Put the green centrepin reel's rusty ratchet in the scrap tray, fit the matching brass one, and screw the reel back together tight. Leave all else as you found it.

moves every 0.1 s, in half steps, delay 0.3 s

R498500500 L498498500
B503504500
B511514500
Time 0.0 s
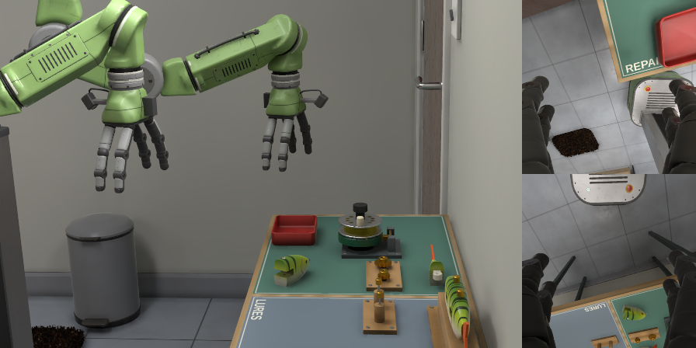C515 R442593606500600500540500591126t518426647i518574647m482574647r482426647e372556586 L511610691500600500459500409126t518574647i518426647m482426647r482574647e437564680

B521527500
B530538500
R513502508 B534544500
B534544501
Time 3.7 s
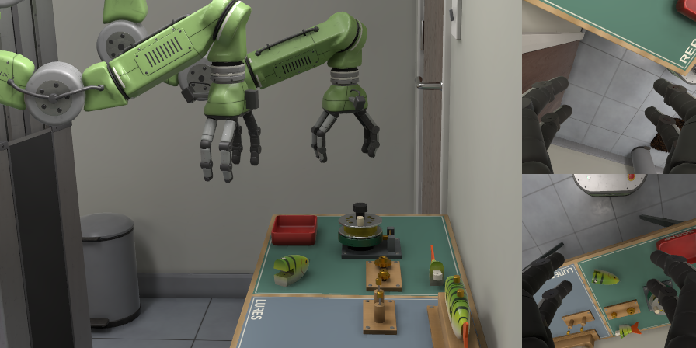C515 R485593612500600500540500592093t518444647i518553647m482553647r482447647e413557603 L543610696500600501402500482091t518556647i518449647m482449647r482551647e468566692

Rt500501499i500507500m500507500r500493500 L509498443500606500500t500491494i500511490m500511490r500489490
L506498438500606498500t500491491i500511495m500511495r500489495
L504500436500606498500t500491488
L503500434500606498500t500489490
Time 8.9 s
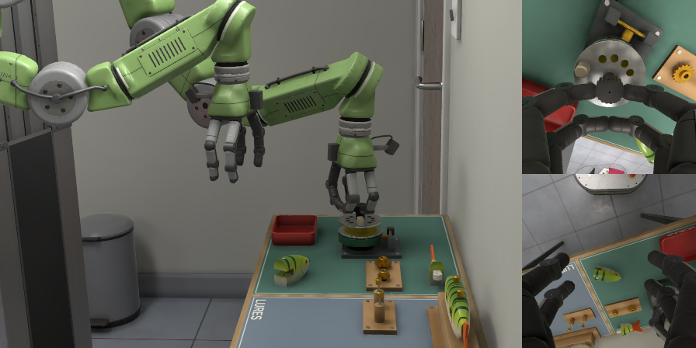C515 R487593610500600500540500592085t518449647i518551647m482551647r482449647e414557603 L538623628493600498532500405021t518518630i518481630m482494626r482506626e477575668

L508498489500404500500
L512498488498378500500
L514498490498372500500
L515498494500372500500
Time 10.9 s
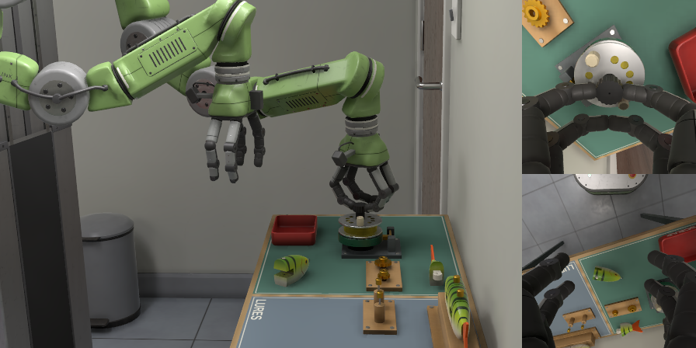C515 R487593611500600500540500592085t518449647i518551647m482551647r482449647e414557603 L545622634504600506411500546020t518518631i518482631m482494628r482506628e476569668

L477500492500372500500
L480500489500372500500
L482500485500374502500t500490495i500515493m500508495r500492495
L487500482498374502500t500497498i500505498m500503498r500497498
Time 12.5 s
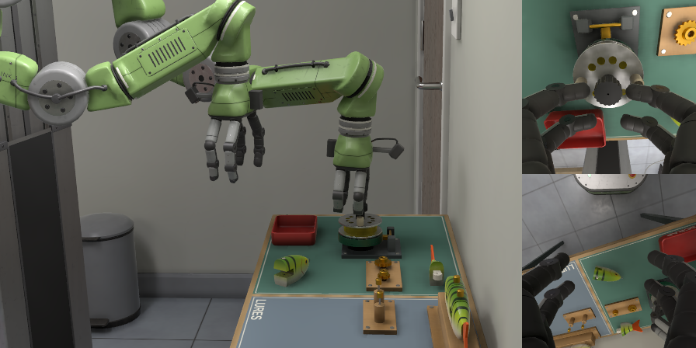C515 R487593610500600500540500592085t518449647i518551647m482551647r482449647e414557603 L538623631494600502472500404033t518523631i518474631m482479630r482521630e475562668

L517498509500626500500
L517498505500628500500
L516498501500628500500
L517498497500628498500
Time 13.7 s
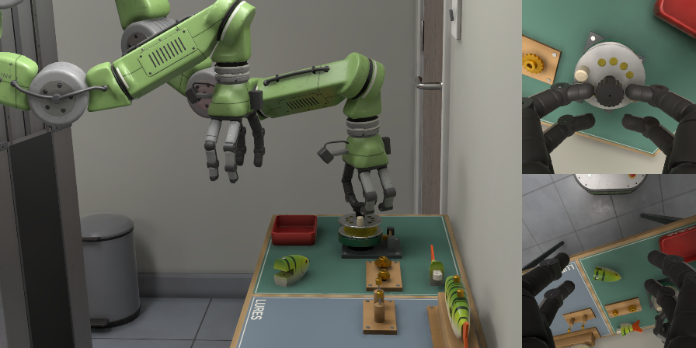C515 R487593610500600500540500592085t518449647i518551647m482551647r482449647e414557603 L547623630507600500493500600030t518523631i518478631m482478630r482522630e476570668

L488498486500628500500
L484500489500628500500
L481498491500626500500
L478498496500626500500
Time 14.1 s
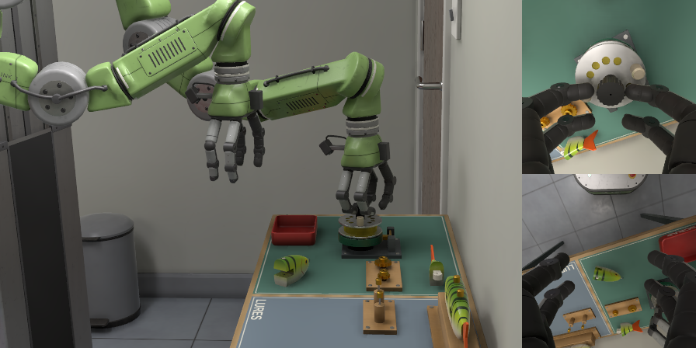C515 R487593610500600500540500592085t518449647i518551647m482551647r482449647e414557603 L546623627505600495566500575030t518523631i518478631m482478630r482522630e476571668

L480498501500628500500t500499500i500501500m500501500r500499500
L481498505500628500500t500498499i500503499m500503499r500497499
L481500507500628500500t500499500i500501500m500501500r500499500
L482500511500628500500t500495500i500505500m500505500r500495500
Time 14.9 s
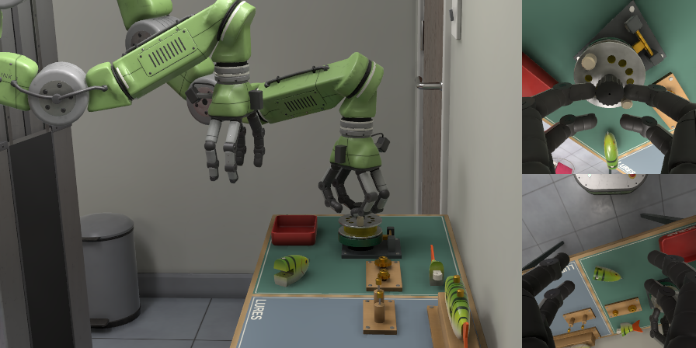C515 R487593610500600500540500592085t518449647i518551647m482551647r482449647e414557603 L539623627494600497549500413023t518519631i518480631m482482630r482518630e476573668

Lm500505500r500495500
L500498500500496500500t500498500i500502499m500501500r500499500
L503498494500462500500t500494498i500507497m500505497r500496497
L506498489500416500500t500493498i500509496m500506496r500494496
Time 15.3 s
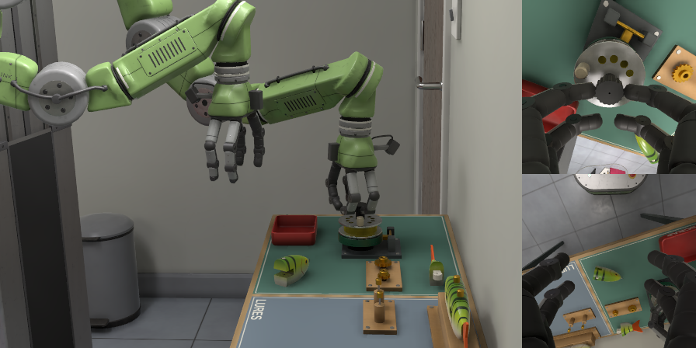C515 R487593610500600500540500592085t518449647i518551647m482551647r482449647e414557603 L538623628493600498531500405026t518521630i518479631m482486630r482513630e476574668

L510498487500384500500t500494497i500510495m500506496r500494496
L512498488500374500500t500494497i500511495m500505497r500494497
L513498492500372498500t500493497i500513494m500505498r500495498
L517498495500372498500t500492496i500514493m500506497r500494497
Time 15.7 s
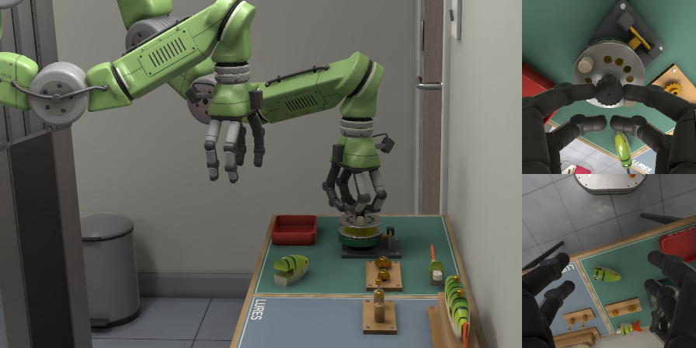C515 R487593610500600500540500592085t518449647i518551647m482551647r482449647e415557603 L540623626495600495572500431022t518518630i518481630m482492627r482507627e477572668

L516498501500374500500t500491495i500516492m500508496r500493496
L515498505500374500500t500490494i500517491m500508495r500492495
L515498508500372500500
L512498512500372500500
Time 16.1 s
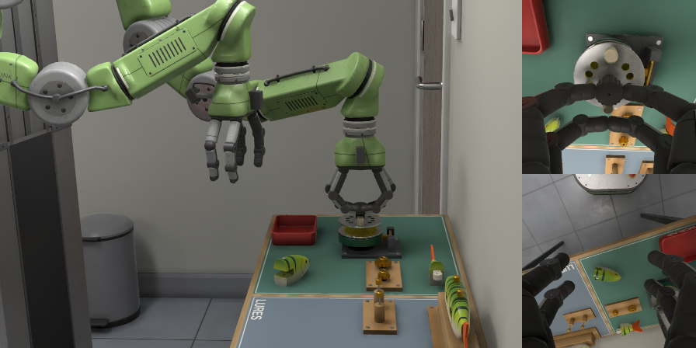C515 R487593610500600500540500592085t518449647i518551647m482551647r482449647e414557603 L543623625500600493600500502021t518518630i518481630m482493627r482506627e476571668

L510498514500372500500e500496500
L505498517500374498500
L501498518500372498500
L497498518500372500500
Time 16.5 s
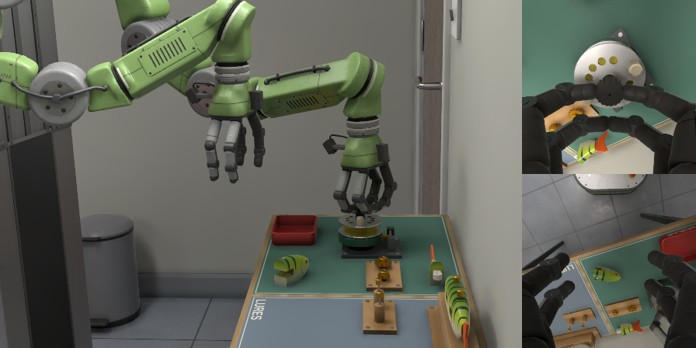C515 R487593610500600500540500592085t518449647i518551647m482551647r482449647e414557603 L546623627505600496561500579021t518518630i518482630m482493627r482506627e476569668

L493500517500374500500
L489500516500372500500
L486498514500372500500e500490500
L482498511500372500500e500492500
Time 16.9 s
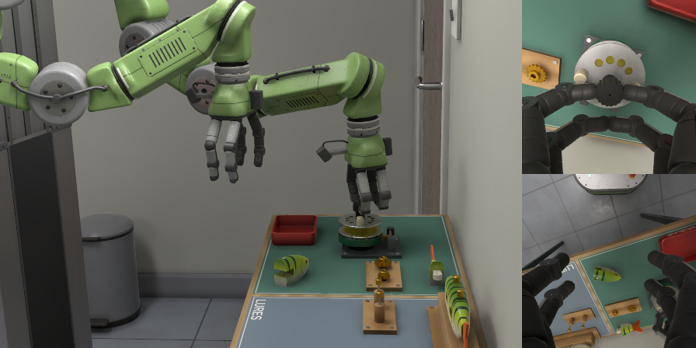C515 R487593610500600500540500592085t518449647i518551647m482551647r482449647e414557603 L547623631507600502476500597020t518518630i518482630m482493627r482506627e476568668

L481500507500372500500
L479500505500372500500
R496500499 L478498498500372500500
L479498494500372500500
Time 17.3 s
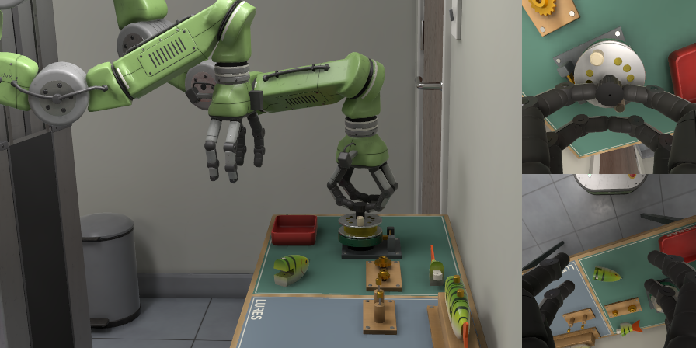C515 R487593610500600500540500592085t518449647i518551647m482551647r482449647e415557603 L544623634502600507405500531020t518518630i518482630m482493627r482506627e476565668

L481498491500374500500
L482500487500374500500t500491496i500514493
L486500484500372500500t500496498i500507497m500504498r500497498e502486498
L489500482500374500500t500501500i500501500m500500501r500500501
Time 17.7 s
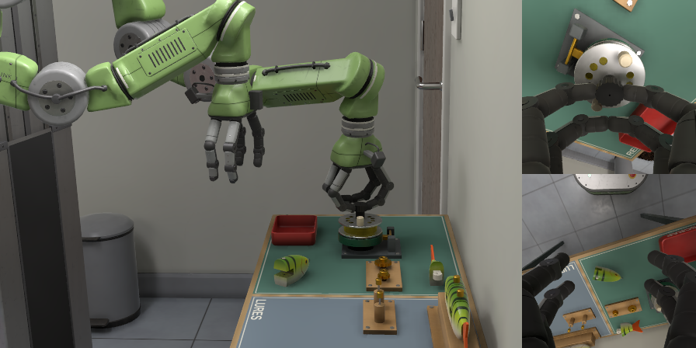C515 R487593610500600500540500592085t518449647i518551647m482551647r482449647e414557603 L541623634497600506411500455020t518518630i518482630m482493627r482506627e476562668

L492500487500408500500i500499500m500499500r500501500
L495498493500456500500t500502500i500499500m500498500r500502500
Lt500502500i500499500m500497500r500503500
Lt500504500i500497500m500496500r500504500
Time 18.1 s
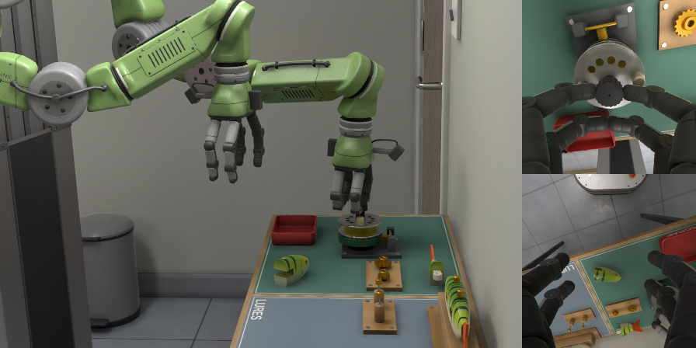C515 R487593610500600500540500592085t518449647i518551647m482551647r482449647e414557603 L538623631493600502477500403023t518519630i518481630m482493627r482507627e476558668

Li500494500m500489502r500512502
Lt500501500i500494500m500489502r500512502
L499500504500522500500i500498500m500491502r500510502
L502500511500570500500t500499501i500502500m500495502r500505502
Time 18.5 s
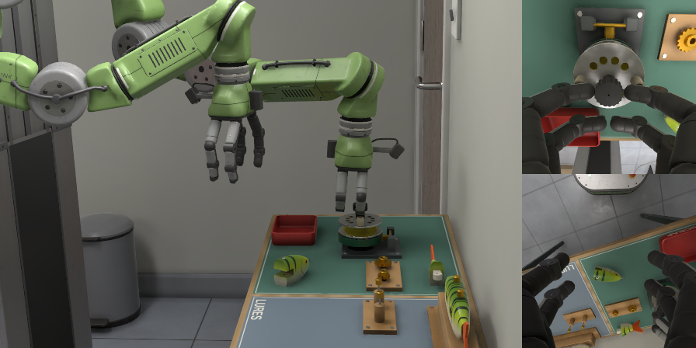C515 R487593610500600500540500592085t518449647i518551647m482551647r482449647e414557603 L538623630493600501487500401029t518523630i518478630m482489627r482510627e475557668

L506498515500608500500i500504500m500497501
L510498516500624500500m500498501r500501501
L512498514500628500500
L515498510500628500500
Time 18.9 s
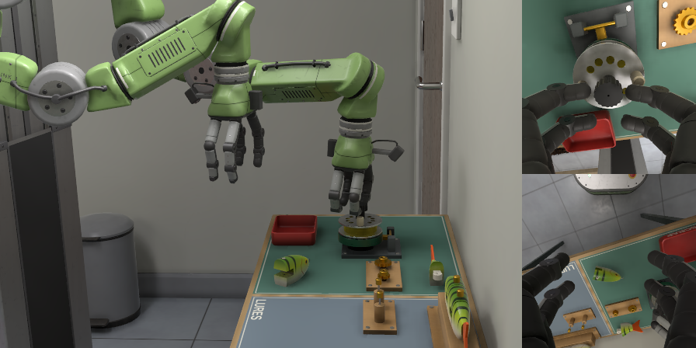C515 R487593610500600500540500592085t518449647i518551647m482551647r482449647e414557603 L539623632494600503458500409031t518523630i518475630m482479630r482522630e476558668

L517498507500628500500
L518498503500628500500
L516498499500628500500
L515498492500628500500
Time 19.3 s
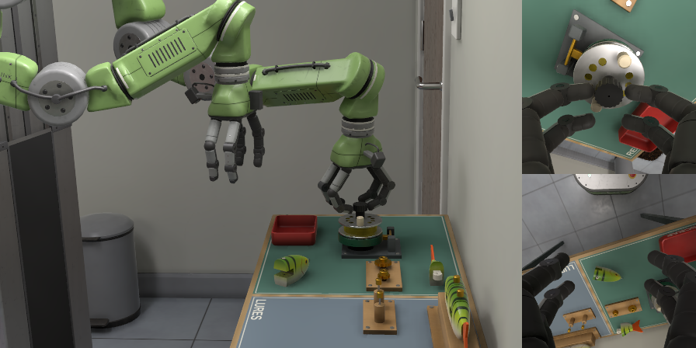C515 R487593610500600500540500592085t518449647i518551647m482551647r482449647e414557603 L542623634499600507401500487029t518523631i518478630m482478630r482522630e476562668

L514500490500628500500
L510500485500628500500
L508498485498628498500
L503498482498626500500
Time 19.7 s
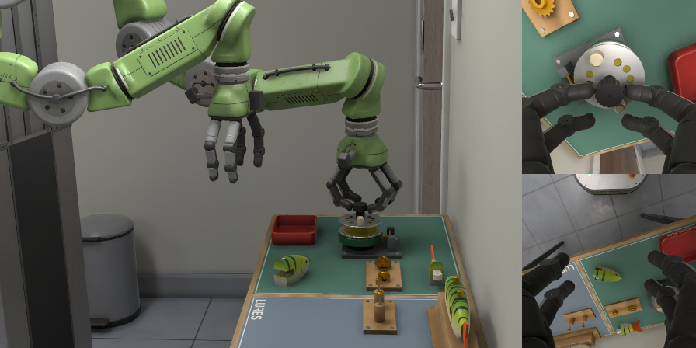C515 R487593610500600500540500592085t518449647i518551647m482551647r482449647e414557603 L546623633504600506421500561029t518523631i518478630m482478630r482522631e476564668

L499498482500626500500
L495498481500628500500
L493498483500628498500
L488498486500628498500
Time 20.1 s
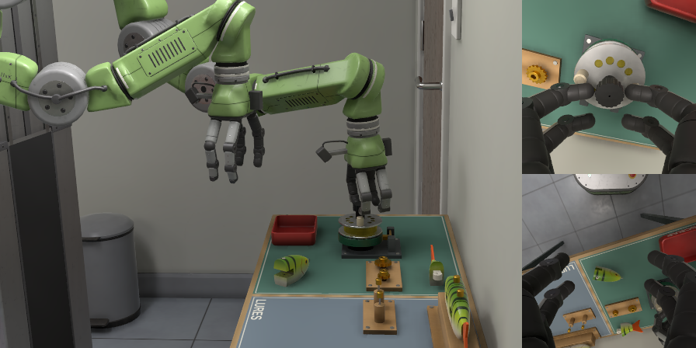C515 R487593610500600500540500592085t518449647i518551647m482551647r482449647e414557603 L547623630507600500498500600029t518523631i518478630m482478630r482522631e476567668

L484498487500628500500
L481500491500626500500
L481500495500626500500
L480498499500628500500
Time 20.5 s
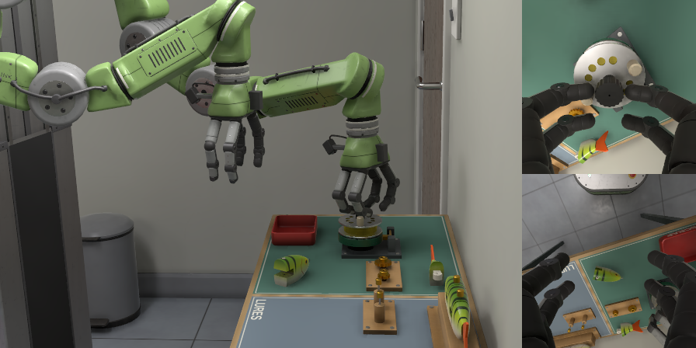C515 R487593610500600500540500592085t518449647i518551647m482551647r482449647e414557603 L546623626505600494577500563029t518523631i518478630m482478630r482522631e476569668

L479498503500628500500t500499500i500501500m500501500
L481498507500628500500
L482500511500626500500t500495500i500505500m500505500r500495500
L486498514500628500500
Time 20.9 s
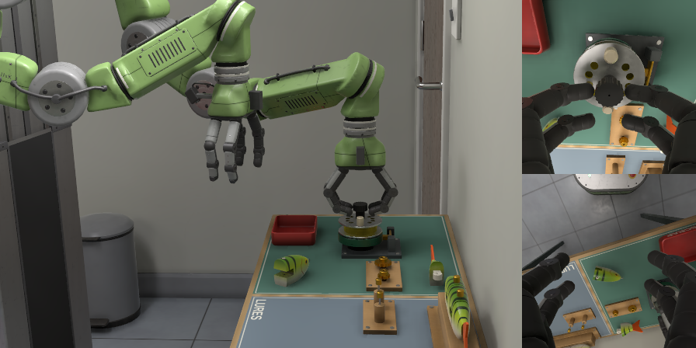C515 R487593610500600500540500592085t518449647i518551647m482551647r482449647e414557603 L542623625499600493598500479029t518522631i518478630m482478630r482522631e476570668

L488500514500604500500t500496500i500500501m500505500r500495500
L493498507500558500500t500502500i500499500m500505500r500495500
Lm500505500r500495500
Lm500505500r500495500
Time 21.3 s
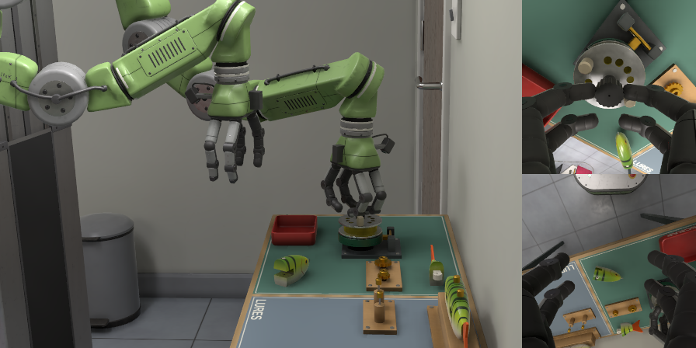C515 R487593610500600500540500592085t518449647i518551647m482551647r482449647e414557603 L539623628494600497546500411024t518519631i518480631m482482630r482518631e476571668

Lt500499499m500502500r500498500
L500498500500492500500t500494498i500508497m500505497r500495497
L503498494500450500500t500489495i500515493m500511493r500488493
L508498489500404500500t500487493i500519490m500515490r500485490
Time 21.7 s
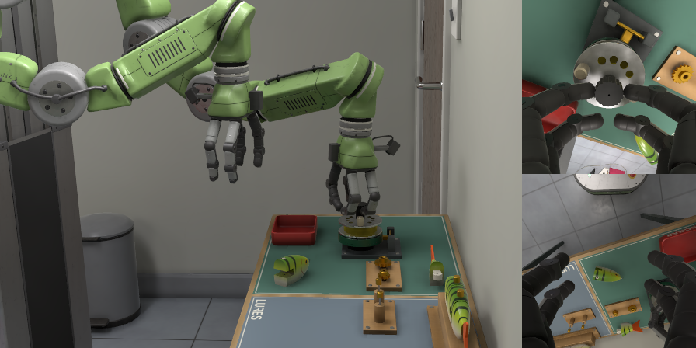C515 R487593610500600500540500592085t518449647i518551647m482551647r482449647e414557603 L538623628493600498531500405027t518521631i518479631m482487631r482513631e476571668

L510498487500378500500t500488494m500511493r500489493
L514498490500374498500t501487494i500518491m500511495r500490495
L515498492500372498500
L517498497500372500500r500489494
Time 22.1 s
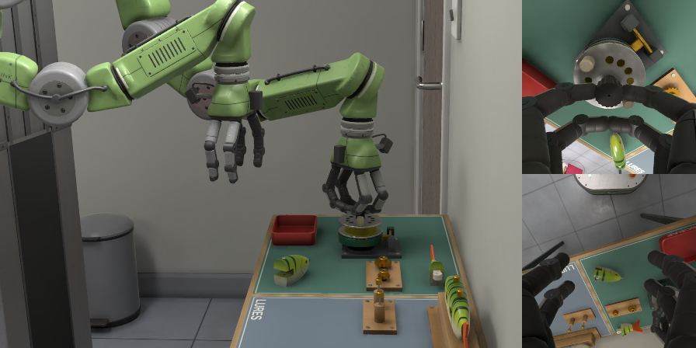C515 R487593610500600500540500592085t518449647i518551647m482551647r482449647e414557603 L539623627495600495569500427020t518518630i518481630m482494626r482506627e476571668

L516498503498372500500
L515498507500374500500
L513498510500372500500
L512498514500372500500
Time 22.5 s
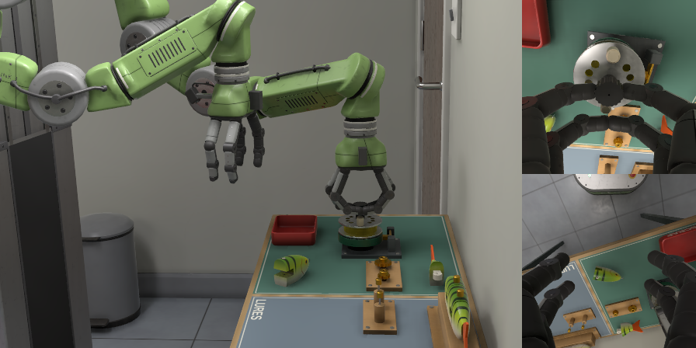C515 R487593610500600500540500592085t518449647i518551647m482551647r482449647e414557603 L543623625500600493600500509020t519518631i518481630m482494628r482506628e476569668

L508498515500372500500e500494500
L503498517500372500500e500496500
L499498518500372500500
L495498517500374500500
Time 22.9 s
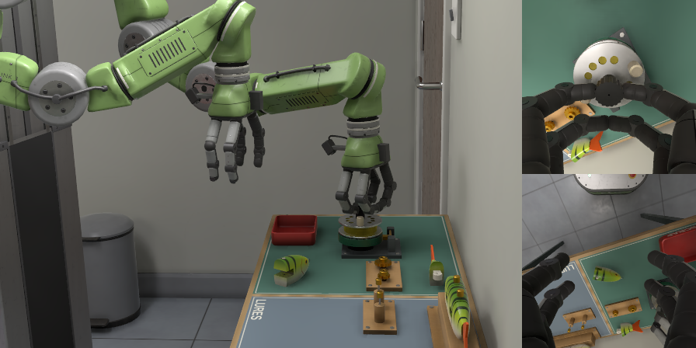C515 R487593610500600500540500592085t518449647i518551647m482551647r482449647e414557603 L547623627506600496555500583020t519517631i518481630m482494628r482506628e476567668

L491498517500372500500
L487498516500372500500
L484498512500372500500
L482498509500372500500
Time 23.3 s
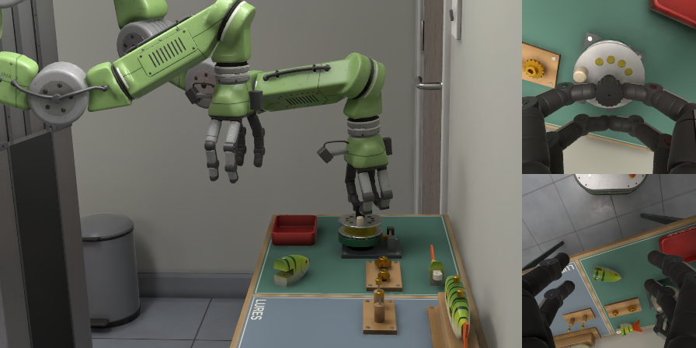C515 R487593610500600500540500592085t518449647i518551647m482551647r482449647e414557603 L547623632506600503459500591020t519518631i518481630m482494628r482506628e476564668

L481498505500372500500
L480498501500372500500e500486500
L480498497500374500500
L481498493500372500500
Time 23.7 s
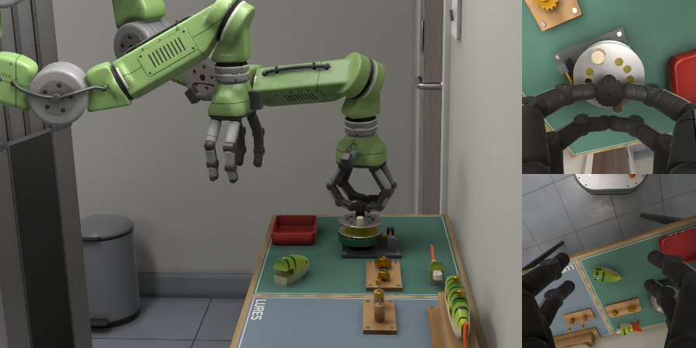C515 R487593610500600500540500592085t518449647i518551647m482551647r482449647e414557603 L544623634502600506406500535020t519518631i518482630m482494628r482506628e476561668

L482498489500372500500t499487493i501518491m500510493
L484498485500372500500t499490495i501514494m500508495r500492495
L488498484500372500500t500497498i500505498m500503498r500497498
L491498482500380500500t501501500i500501500m500499500r500501500
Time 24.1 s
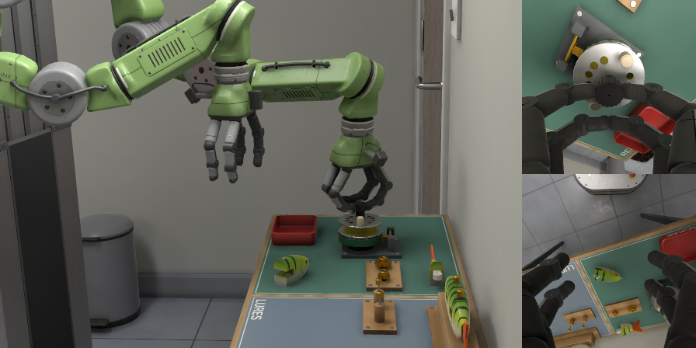C515 R486593610500600500540500592085t518449647i518551647m482551647r482449647e414557603 L540623634496600506414500449020t519518631i518482630m482494628r482506628e476558669

L496498489500422500500t501501500i500499500
L497498495500468500500t500502500i500499500m500498500r500502500
L498498500t500502500i500498500m500498500r500502500
Lt500505499i500495499m500492500r500508500
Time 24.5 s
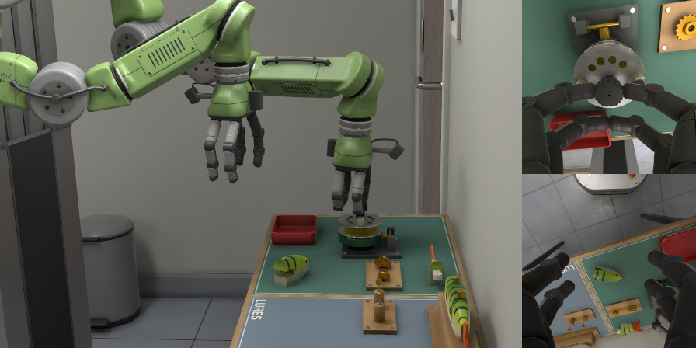C515 R487593610500600500540500592085t518449647i518551647m482551647r482449647e414557603 L538623631493600502481500402023t519519631i518480631m482493628r482507628e476553668

Li500493500m500487502r500513502
L498498502500504500500t499501500i500496500m500488502
L499500506498542500500i500501500m500492502r500508502e500512500
L504500513498588500500i500503500
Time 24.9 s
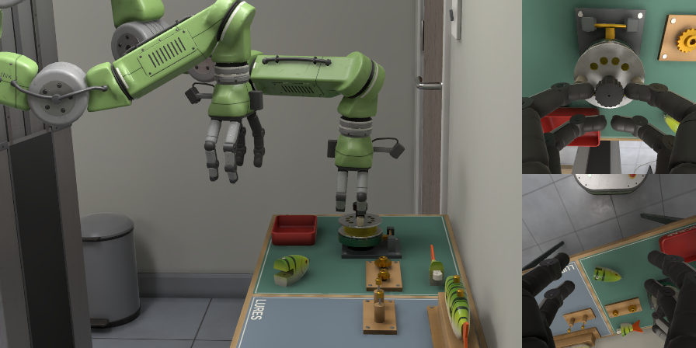C515 R487593610500600500540500592085t518449647i518551647m482551647r482449647e414557603 L538623630493600501488500401030t519523631i518477631m482488628r482512628e476552668

L508500515500618500500i500503500
L512496516500626498500
L512498512500628500500
L513500510500628500500m500499500
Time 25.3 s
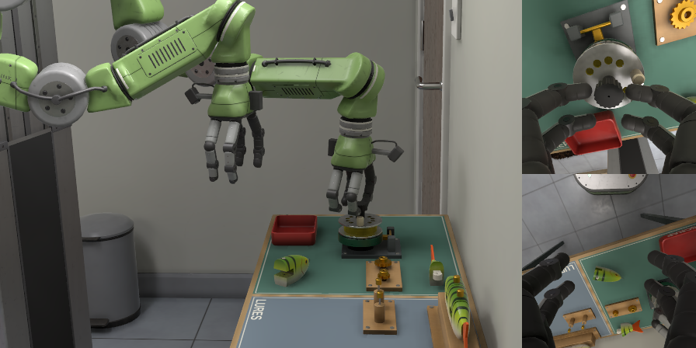C515 R487593610500600500540500592085t518449647i518551647m482551647r482449647e414557603 L539623632494600503450499413031t518523631i518476631m482479630r482522630e476554669

L518498503500626498500
L516500501500626498500
L517498495500628500500
L515498492500628500500
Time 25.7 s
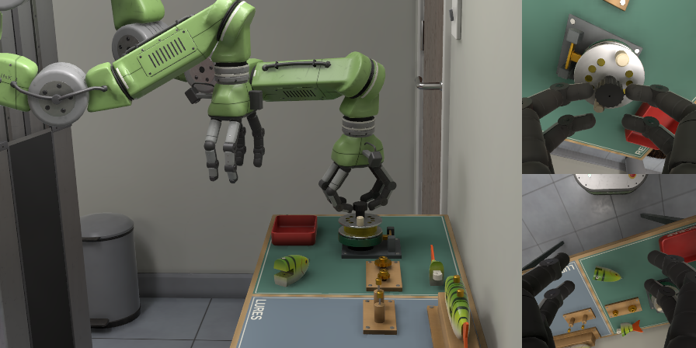C515 R487593610500600500540500592085t518449647i518551647m482551647r482449647e414557603 L542623634499600506401500485030t518523631i518477631m482478630r482522630e476557669

L514498488500628498500
L508498487500628498500
L505498485500628500500
L503498482500626500500
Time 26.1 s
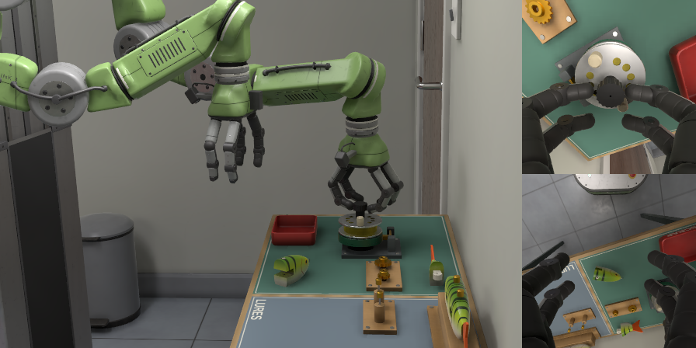C515 R487593610500600500540500592085t518449647i518551647m482551647r482449647e414557603 L546623633505600504435500576030t518523631i518477631m482477630r482522630e476562668

L499498482500626500500
L493498481500628498500
L488500484500628498500
L486500486500628500500
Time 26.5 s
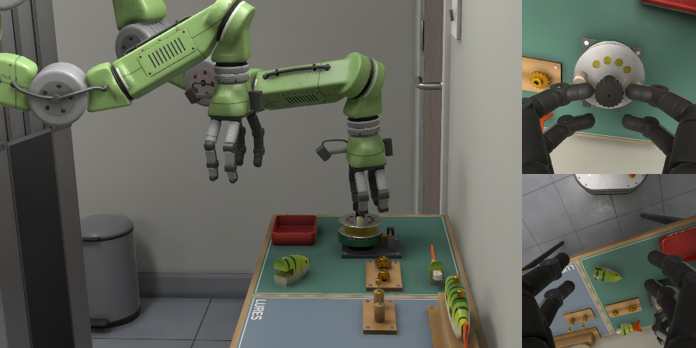C515 R487593610500600500540500592085t518449647i518551647m482551647r482449647e414557603 L548623629507600499507500600030t518523631i518477631m482477630r482522630e476564668

L484498489500626500500
L481498491500626500500
L480498497500628500500
L480498501500628500500t500499500i500501500m500501500r500499500
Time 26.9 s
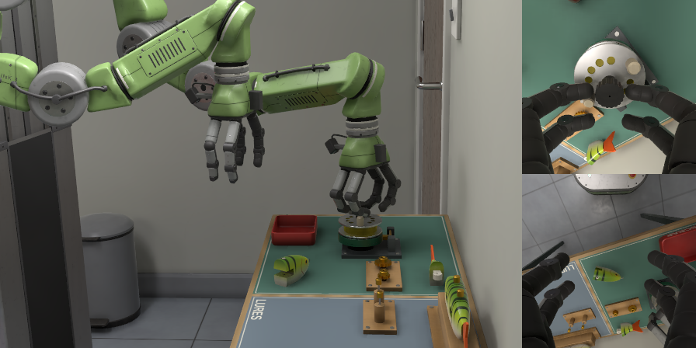C515 R487593610500600500540500592085t518449647i518551647m482551647r482449647e414557603 L545623626503600494588500547030t518523631i518477631m482477630r482522630e476567668

L479498505500628500500t500498499i500503499m500503499r500497499
L481498507500626500500t500499500i500501500m500501500r500499500
L484498512500626500500t500495500i500505500m500505500r500495500
L488500514500624500500
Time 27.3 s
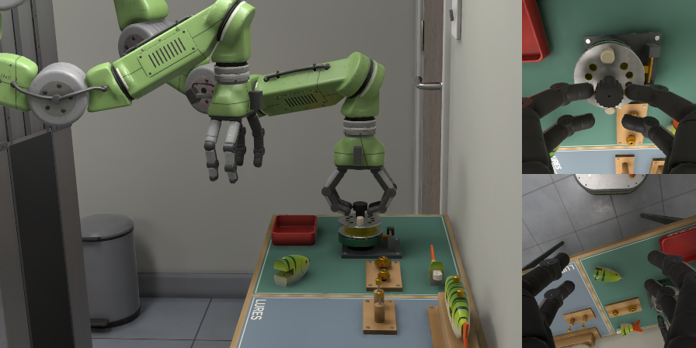C515 R487593610500600500540500592085t518449647i518551647m482551647r482449647e414557603 L541623626498600493596500471029t518522631i518478631m482478630r482522630e476568668

L490500513500588500500i500501500m500504500r500495500
L495498505500538500500t500502499i500499499m500505500r500495500
L498500502500508500500t500502499r500495500
Lm500504501r500495501
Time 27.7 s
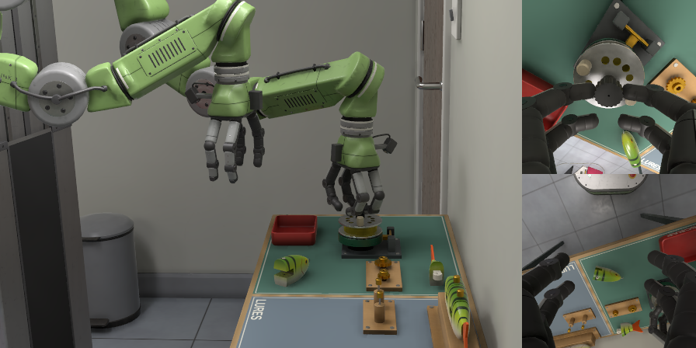C515 R487593610500600500540500592085t518449647i518551647m482551647r482449647e414557603 L539623628494600497539500408023t518519631i518480631m482482630r482517630e476569668

Lm500505500r500496500
Lt500495499i500506498m500505498r500496498
L500498498500476500500t500490496i500513494m500511493r500490493
L504498490500430500500t500487494i500519491m500515490r500485490
